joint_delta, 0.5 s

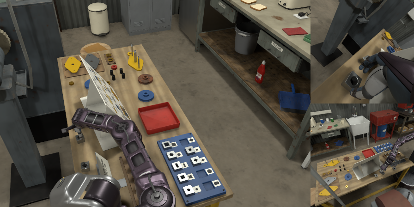R joints 86 30 -107 44 75 -44 45, 698 -287 866, 0 0 -100, 95 -31 0, 45, tips 13 11 105, 20 68 105, 5 68 105, -8 34 55, -18 33 50. Torso joints 629. Base. Camera -204 128 1843, 53 -54 -65, -71 -70 1

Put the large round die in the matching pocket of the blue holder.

R486481470468523527505499t500500500i500499500m500499500r499500500l501500500 T498 B500500500
